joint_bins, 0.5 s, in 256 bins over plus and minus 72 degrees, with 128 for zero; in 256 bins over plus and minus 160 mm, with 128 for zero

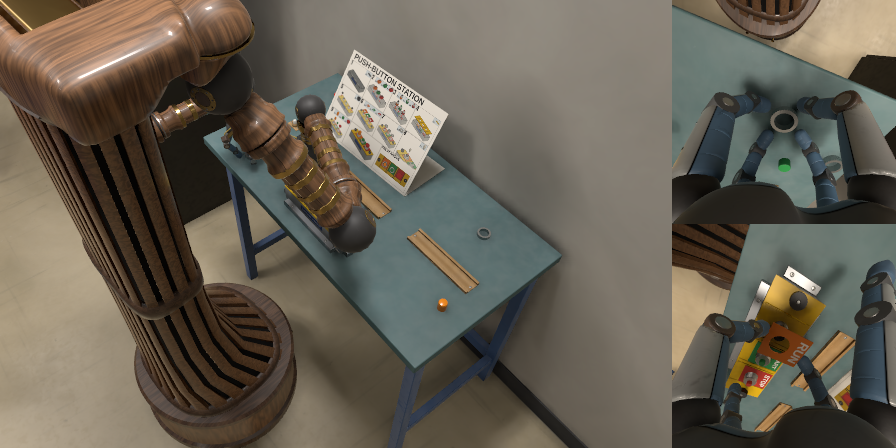R joints 67 40 -121 120 34 -96 86, 417 -111 105, 0 0 -100, 93 -36 0, 65, tips 0 -41 179, 133 0 168, 0 44 179, -127 0 171. L joints -11 -17 2 113 1 -96 -20, 405 193 18, 0 0 -100, -87 50 0, 57, tips 0 39 179, 38 0 179, 0 -38 179, -38 0 179. Torso joints 638. Base. Camera -389 -1063 1458, 43 45 -78, 73 -68 1

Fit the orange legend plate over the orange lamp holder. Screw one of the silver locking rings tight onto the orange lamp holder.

127 127 127 126 127 129 128 66 128 128 128 128 128 128 128 128 128 128 128 128 128 128 128 128 128 128 128 62 128 124 127 122 128 127 128 133 126 133 128 126 128 128 128 128
